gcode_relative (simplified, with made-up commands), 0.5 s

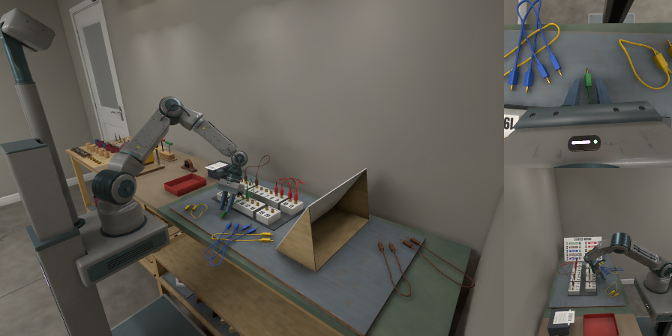R 418 -169 51, -50 -5 -86, -10 99 0, 28. Base. Camera -227 -967 629, 67 65 -36, 68 -73 -4

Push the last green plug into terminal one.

G91 G1 X-8.5 Y-0.7 Z-22.2 A-0.7 B6.2 C0.0 S27.9
